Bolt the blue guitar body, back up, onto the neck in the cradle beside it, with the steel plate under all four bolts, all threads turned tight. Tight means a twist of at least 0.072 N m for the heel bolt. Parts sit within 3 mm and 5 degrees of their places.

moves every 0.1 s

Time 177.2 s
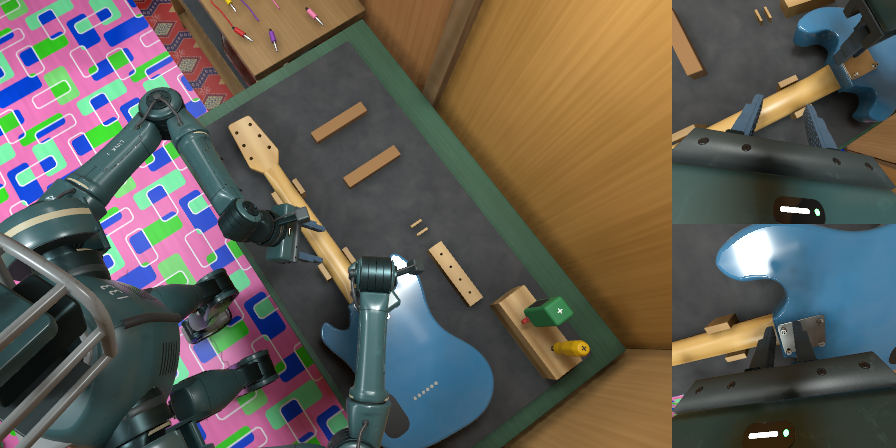C576 R522761273505600493557491418025e510714202 L495756300564576496495499400056e415728361

hold
hold
hold
hold
hold
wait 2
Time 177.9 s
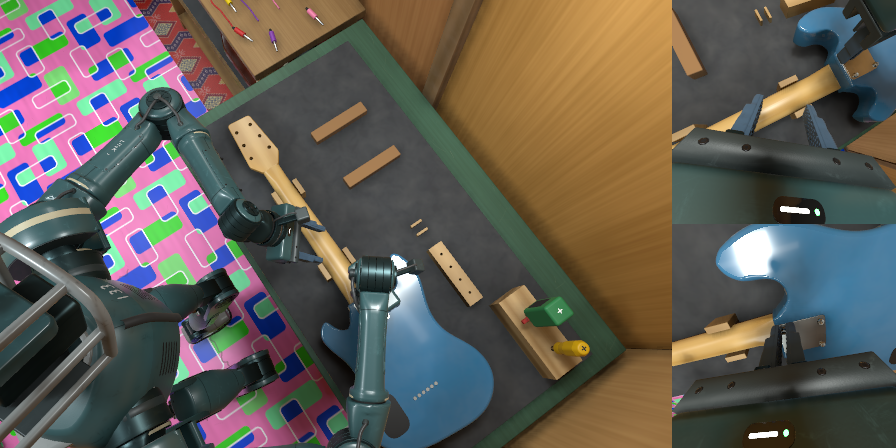C576 R522761273505600493557492418008e510714203 L495756300564576496495499400056e415728361

R500498500
R500496500
R500494500
R500493501
hold
hold
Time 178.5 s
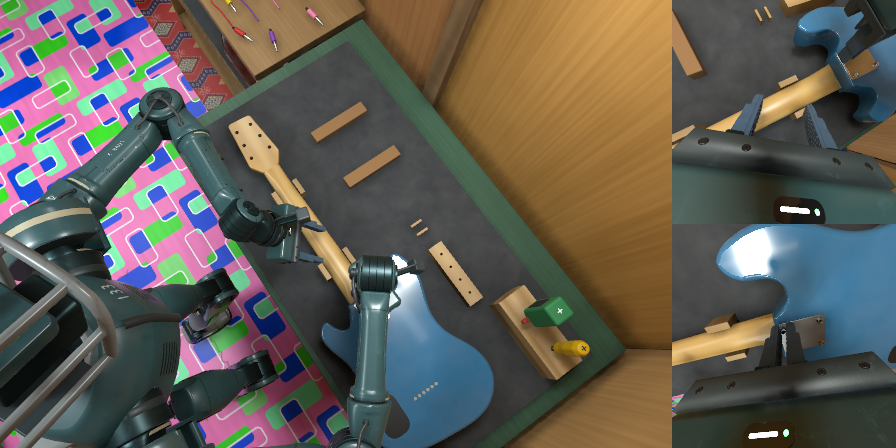C576 R522761273505600492557491418008e510714203 L495756300564576496495499400056e415728361

hold
hold
hold
hold
hold
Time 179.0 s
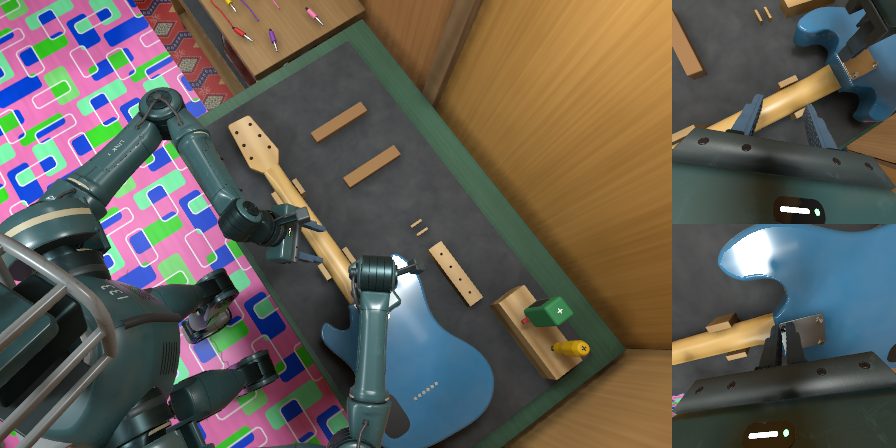C576 R522760273505600493557491418008e510713203 L495756300564576496495499400056e415728361

hold
R500500500
R500502500500500500510
R500502500500500500508
hold
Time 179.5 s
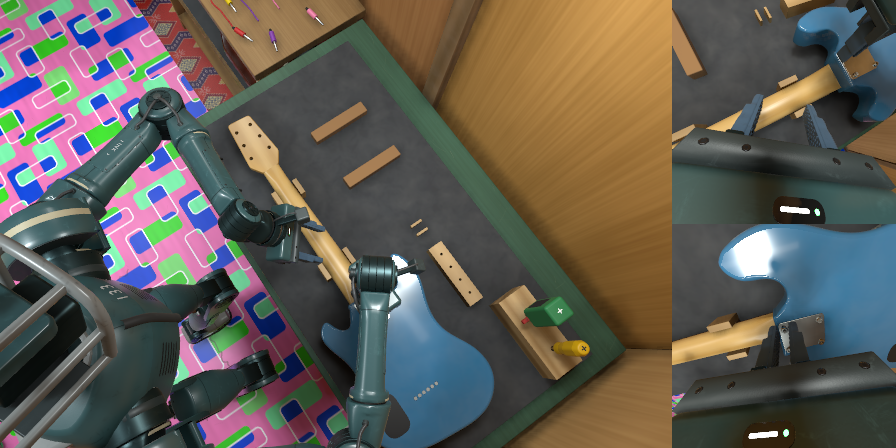C576 R522760273505600493557492418014e510713203 L495756300564576496495499400056e415728361

hold
R500502499
R500504499
R500505499
R500504500
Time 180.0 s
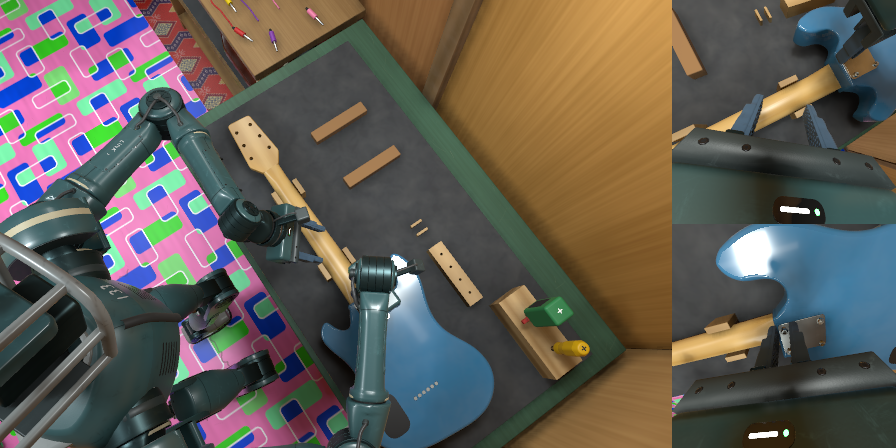C576 R522761273505600493557491418016e510714203 L495756300564576496495499400056e415728361

hold
R500500500
R500500500500500500485
hold
hold
